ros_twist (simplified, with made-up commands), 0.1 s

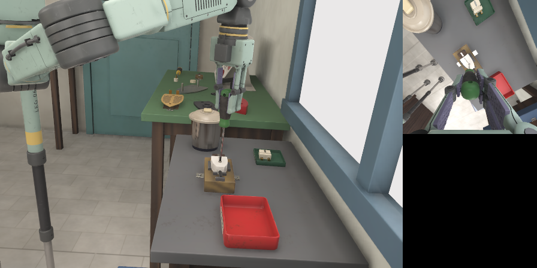R 687 146 915, 0 0 -100, 96 -28 0, 28. Base. Camera 879 -623 1123, -29 89 -35, 94 33 6

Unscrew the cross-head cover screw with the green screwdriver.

twist: {linear: {x: -0.006, y: 0.008, z: 0.001}, angular: {x: -0.01, y: -0.04, z: 2.03}}
gripper: {position: 0.019}
cmd_vel: {linear: {x: 0.000, y: 0.000}, angular: {z: 0.00}}
